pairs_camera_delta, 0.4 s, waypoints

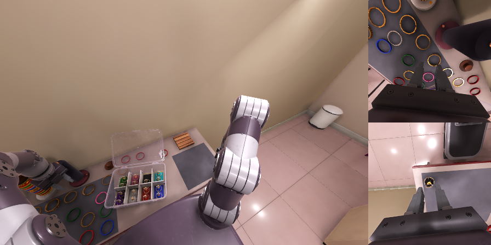R 226 248 756, 0 72 70, -84 38 -39, 30. L -574 298 594, 0 72 69, 32 -66 68, 30. Base. Camera 1618, 0 -72 -70

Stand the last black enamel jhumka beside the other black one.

R: position x=+1 y=+20 z=+18 rotation rx=+0.1 ry=+0.0 rz=+0.0 | L: position x=+0 y=+0 z=+0 | base forward=+0 left=+0 turn_left=+0.0
